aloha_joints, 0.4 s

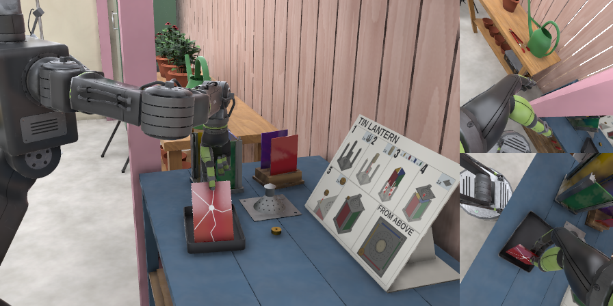R joints 85 85 -93 121 86 -81 -19, 309 -390 940, -32 -47 -82, 47 68 -57, 0, tips 14 39 125, 23 54 125, 6 54 125, -10 43 56, -22 42 51. L joints -14 50 59 137 92 -90 86, 327 323 1132, 31 -83 -46, -79 -50 36, 96, tips 15 12 123, 21 -106 124, 4 -106 125, -13 -107 122, -28 -104 102. Torso joints 442. Base. Camera -404 -1237 1427, 63 69 -34, 74 -67 0
[-0.243, 0.879, 1.031, 2.390, 1.612, -1.572, 1.501, 1.00, 0.015, 0.012, 0.123, 0.021, -0.106, 0.124, 0.004, -0.106, 0.125, -0.013, -0.107, 0.122, -0.028, -0.104, 0.102, 1.489, 1.481, -1.627, 2.111, 1.501, -1.419, -0.338, 0.00, 0.014, 0.039, 0.125, 0.023, 0.054, 0.125, 0.006, 0.054, 0.125, -0.010, 0.043, 0.056, -0.022, 0.042, 0.051, 0.442, 0.000, 0.000, 0.000]

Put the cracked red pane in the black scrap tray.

[-0.242, 0.881, 1.032, 2.390, 1.614, -1.573, 1.503, 1.00, 0.015, 0.012, 0.123, 0.021, -0.106, 0.124, 0.004, -0.106, 0.125, -0.013, -0.107, 0.122, -0.028, -0.104, 0.102, 1.451, 1.350, -1.694, 2.066, 1.427, -1.368, -0.239, 0.00, 0.016, 0.055, 0.119, 0.022, 0.048, 0.123, 0.005, 0.048, 0.122, -0.010, 0.042, 0.056, -0.022, 0.042, 0.051, 0.441, 0.000, 0.000, 0.000]
